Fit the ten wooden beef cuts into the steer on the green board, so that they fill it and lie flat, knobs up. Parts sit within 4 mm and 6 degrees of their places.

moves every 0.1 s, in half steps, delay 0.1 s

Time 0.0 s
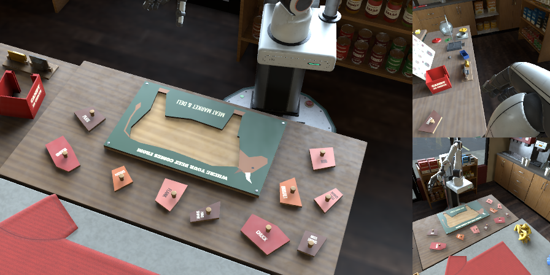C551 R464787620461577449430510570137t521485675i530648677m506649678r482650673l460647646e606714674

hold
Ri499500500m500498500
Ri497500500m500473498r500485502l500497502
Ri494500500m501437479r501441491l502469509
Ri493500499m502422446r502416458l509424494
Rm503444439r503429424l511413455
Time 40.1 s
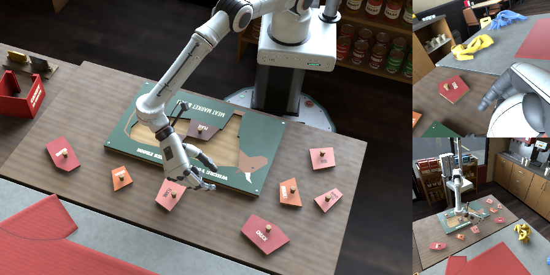C551 R507853494575566495491503400027t522533677i522600678m509561605r486557594l470555585e523773600

R566498425
R566498425
R566500425
R564500424
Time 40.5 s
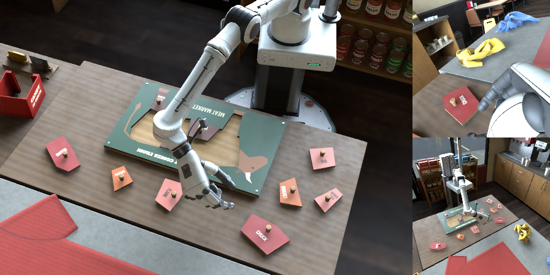C551 R521853477574567495492502400027t522533677i522600678m509561605r486557594l470555585e530779593

R562504427497500500500
R554510439
R540514455
R522514474499502502500
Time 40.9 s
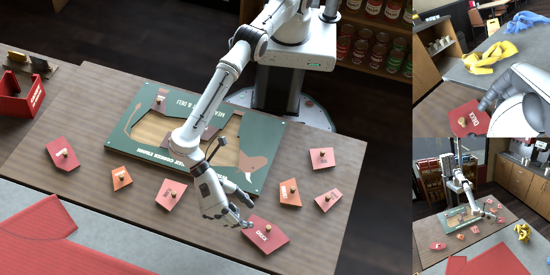C551 R535854462574567495493501400027t522533677i522600678m509561605r486557594l470555585e537793586

R507512488
R501508496
hold
R500498503
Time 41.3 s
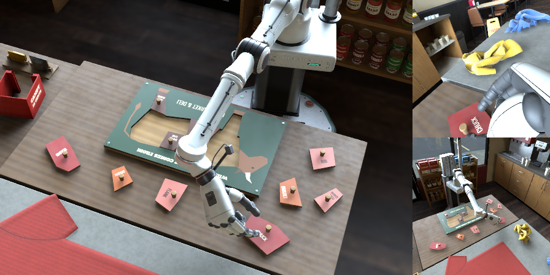C551 R538857458574567495492501400027t522533677i522600678m509561605r486557594l470555585e539804585

hold
hold
hold
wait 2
R500498506
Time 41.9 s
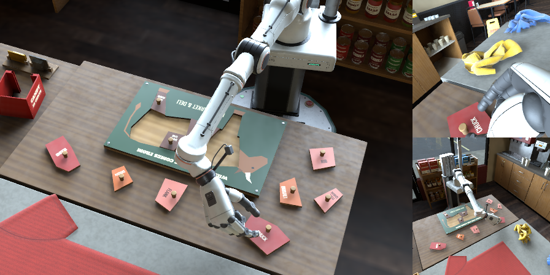C551 R537857458574567494492501400027t522533677i522600678m509561605r486557594l470555585e539804585

hold
R500496503
hold
hold
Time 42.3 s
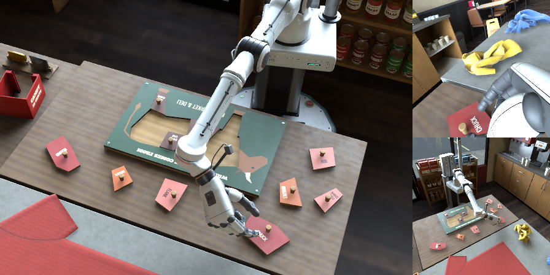C551 R537857458574567494492501400027t522533677i522600678m509561605r486557594l470555585e538802585

R521504502t500505500i500495500
R540512502
R546518502t500505500i500495500
R538522501t500505500i500495500
